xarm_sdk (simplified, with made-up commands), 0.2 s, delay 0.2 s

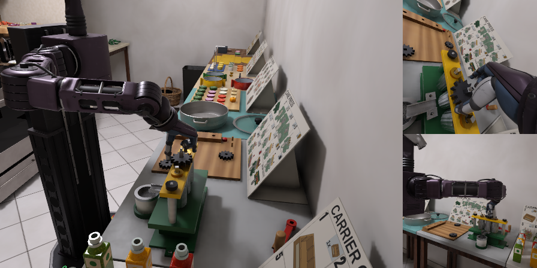R 559 -201 1031, 0 2 -100, 52 86 1, 48, tips 13 -1 104, 13 80 106, 5 38 67, -9 34 55, -18 33 50. Base. Camera 863 -798 1408, -35 83 -43, 92 39 2
arm.set_servo_cartesian([558.9, -201.5, 1030.7, 179.3, -0.6, 149.0])
arm.set_gripper_position(503)
arm.move_thumb(12.9, -1.2, 104.4)
arm.move_index(12.5, 80.2, 105.5)
arm.move_middle(4.6, 37.9, 66.6)
arm.move_ring(-8.6, 34.3, 55.2)
arm.move_little(-17.7, 33.1, 49.8)
base.move(0.0, 0.0, 0.0)

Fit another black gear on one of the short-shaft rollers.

arm.set_servo_cartesian([516.3, -148.6, 1056.4, 179.5, -0.5, 145.5])
arm.set_gripper_position(505)
arm.move_thumb(12.9, -1.7, 104.4)
arm.move_index(12.6, 80.3, 105.5)
arm.move_middle(5.5, 36.7, 63.4)
arm.move_ring(-8.6, 34.2, 54.8)
arm.move_little(-17.8, 33.1, 49.7)
base.move(0.0, -0.1, 0.0)
